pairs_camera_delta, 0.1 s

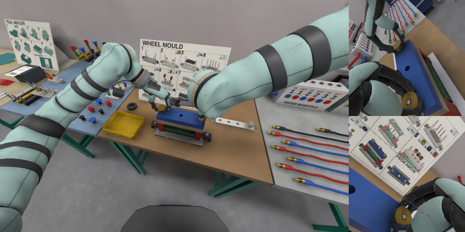R 100 4 412, -1 65 76, 45 -67 59, 22, tips 13 23 104, 20 57 105, 6 58 105. L -49 -27 439, 0 64 77, -100 -3 2, 22, tips 14 -22 104, 20 -55 105, 6 -57 105. Base. Head 1 39. Camera 1304, 0 -64 -77

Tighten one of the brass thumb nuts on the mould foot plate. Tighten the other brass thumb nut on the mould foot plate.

R: position x=+0 y=-1 z=+0 rotation rx=+0.0 ry=+16.5 rz=+18.8 grip=-15 thumb thumb_x=+1 thumb_y=+7 thumb_z=-2 index index_x=-1 index_y=-4 index_z=-1 middle middle_x=+0 middle_y=-5 middle_z=-2 | L: position x=+0 y=-1 z=+1 rotation rx=+0.0 ry=+16.1 rz=+19.1 grip=-15 thumb thumb_x=-2 thumb_y=-8 thumb_z=-2 index index_x=-1 index_y=+3 index_z=-1 middle middle_x=+0 middle_y=+5 middle_z=-2 | base forward=+0 left=+0 turn_left=+0.0 | head pan=+0.1 tilt=+0.0
